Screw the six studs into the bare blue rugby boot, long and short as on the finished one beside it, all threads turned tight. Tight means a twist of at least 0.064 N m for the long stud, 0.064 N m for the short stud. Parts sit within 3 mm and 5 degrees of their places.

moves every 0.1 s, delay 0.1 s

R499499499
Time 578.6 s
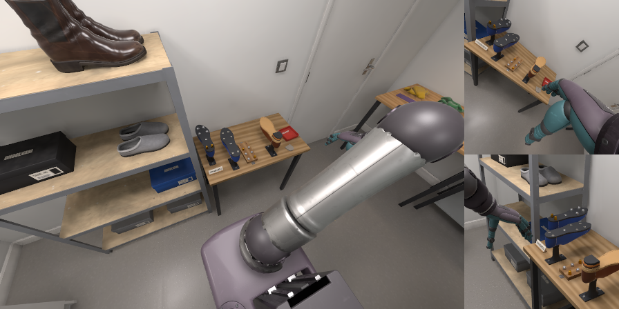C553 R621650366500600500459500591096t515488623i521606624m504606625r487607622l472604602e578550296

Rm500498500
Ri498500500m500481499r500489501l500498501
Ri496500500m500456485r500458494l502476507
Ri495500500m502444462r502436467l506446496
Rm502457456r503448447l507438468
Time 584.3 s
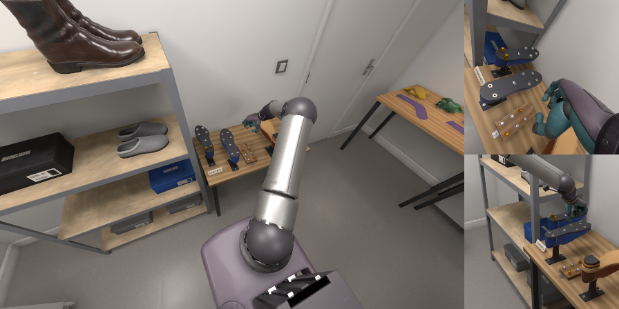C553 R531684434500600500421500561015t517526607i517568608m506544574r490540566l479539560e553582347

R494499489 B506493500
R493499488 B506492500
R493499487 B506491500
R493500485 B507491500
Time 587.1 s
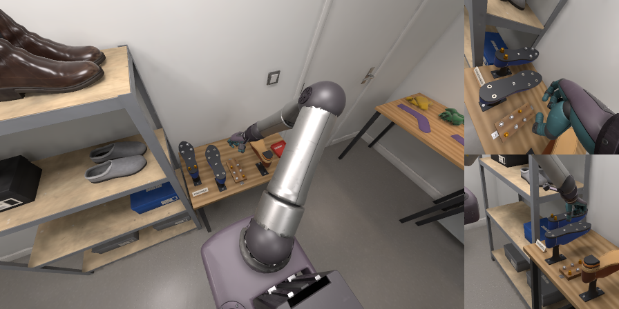C553 R509684395500600500421500561015t517526607i517568608m506544574r490540566l479539560e557562333

R491499483e504498496 B508490500
R491499483e504498496 B507490500
R492499485e503499497 B507491500
R492500485e503499497 B506491500
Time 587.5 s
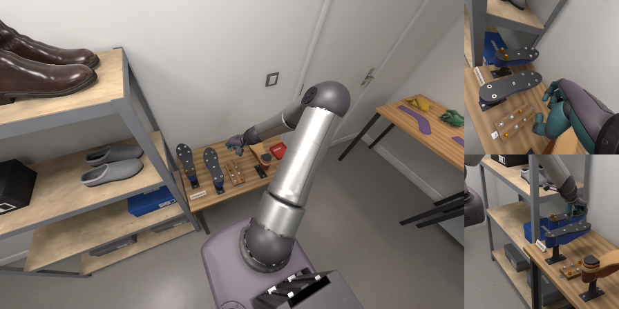C553 R506684390500600500421500561015t517526607i517568608m506544574r490540566l479539560e559561331

R493500486e503500498 B506492500
R493500487e503500498 B506493500
R494499488e503500498 B505494500
R494499490e503500498 B504494500
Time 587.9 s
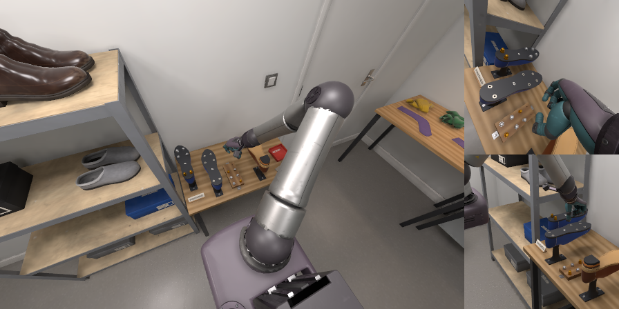C553 R504683386500600500421500561015t517526607i517568608m506544574r490540566l479539560e560561330

R496499491e503500499 B504495500
R497499492e502500499 B503496500
R497500493e502500500 B502497500
R497499494e501500500 B502497500
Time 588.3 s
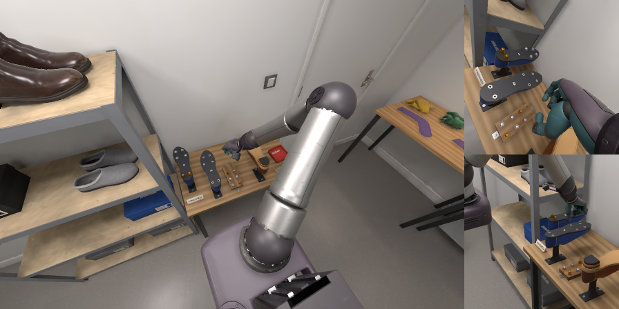C553 R503684383500600500421500561015t517526607i517568608m506544574r490540566l479539560e561561329

R498499495e501500500
Re500501500
hold
hold
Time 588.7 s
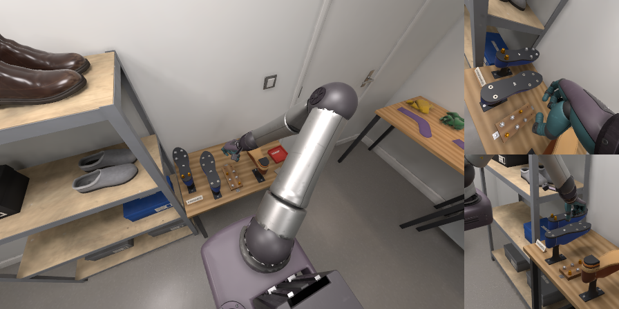C553 R502684382500600500421500561015t517526607i517568608m506544574r490540566l479539560e561561329

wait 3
R500499499
Re497500498
hold
Re494500496
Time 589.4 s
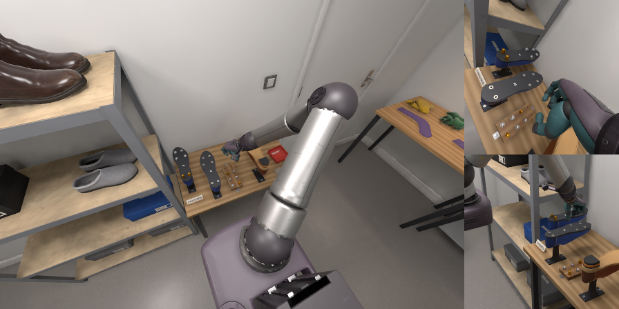C553 R502683382500600500421500561015t517526607i517568608m506544574r490540566l479539560e561560329

hold
Re492499494
Re491499493
Re489500491
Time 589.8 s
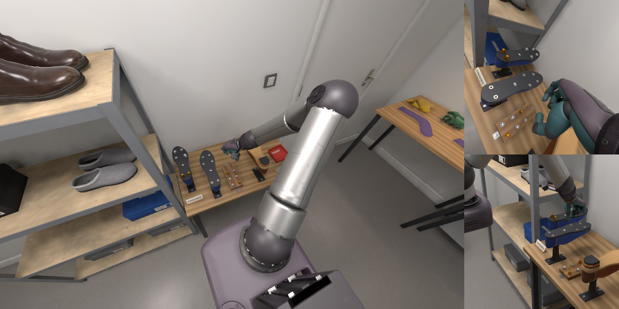C553 R502681382500600500421500561015t517526607i517568608m506544574r490540566l479539560e560559328

Re488500490
Re488501489
Re487501488
Re486502487
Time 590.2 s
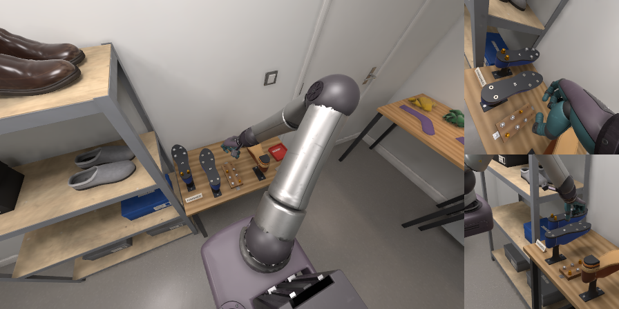C553 R502677382500600500421500561015t517526607i517568608m506544574r490540566l479539560e557554325

Re485503486
Re485504485
Re484505484
Re484506483
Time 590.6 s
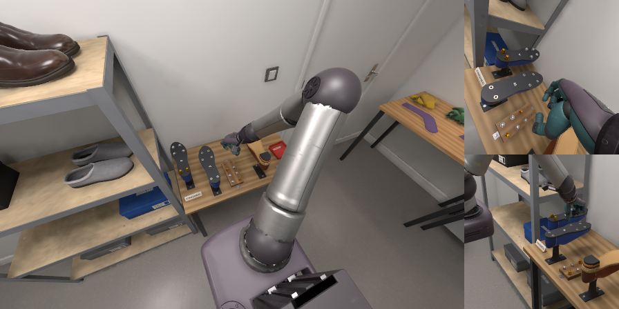C553 R502670382500600500421500561015t517526607i517568608m506544574r490540566l479539560e552548321

Re484507482
R500498499e484509481
Re484511480
Re485512479
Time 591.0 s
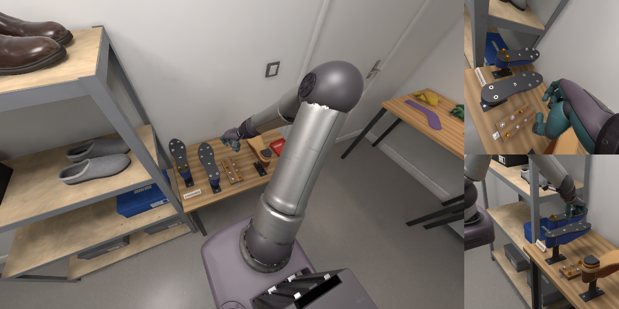C553 R502663382500600500421500561015t517526607i517568608m506544574r490540566l479539560e547544315

Re486514480
Re487515480
Re487516480
Re488517480
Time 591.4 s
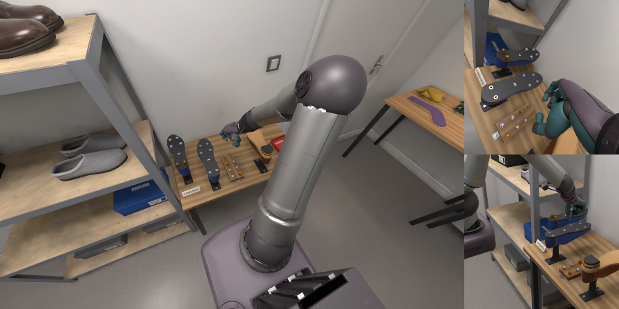C553 R502653382500600500421500561015t517526607i517568608m506544574r490540566l479539560e543538309

Re489518480
Re490519481
Re491520482
Re491520482
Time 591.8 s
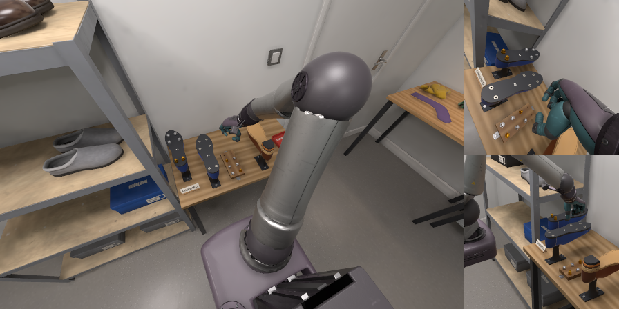C553 R502645382500600500421500561015t517526607i517568608m506544574r490540566l479539560e539536302

Re492521483
Re492522483
Re493523483
R501500499e493524484
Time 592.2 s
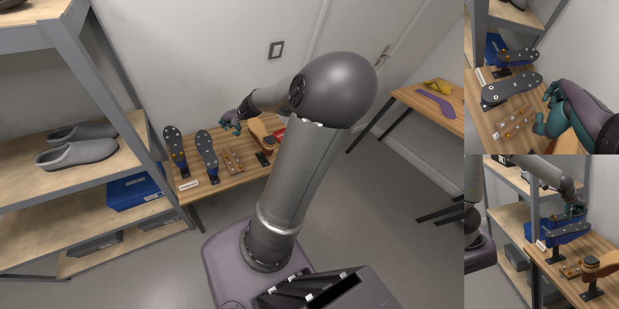C553 R502635382500600500421500561015t517526607i517568608m506544574r490540566l479539560e536532297

Re494524484
Re494524485
Re495524486
Re495524487
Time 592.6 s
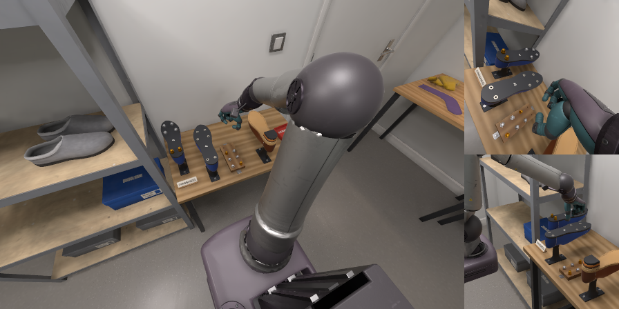C553 R502627382500600500421500561015t517526607i517568608m506544574r490540566l479539560e534532291

Re496525488
Re496525488
Re496526489
Re496526489
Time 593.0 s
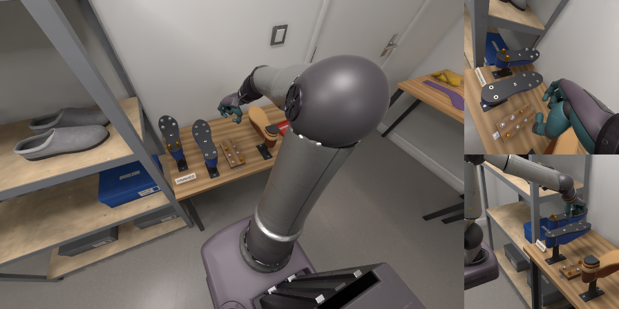C553 R502617382500600501420500561015t517526607i517568608m506544574r490540566l479539560e533530287

Re497526490
Re497526491
Re498526492
Re498526493
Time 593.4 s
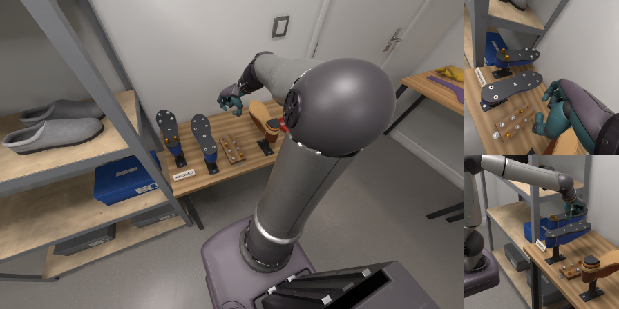C553 R502608382500600501420500561015t517526607i517568608m506544574r490540566l479539560e532529284

Re498526493
Re498526494
R501500499e498526495
Re498525495
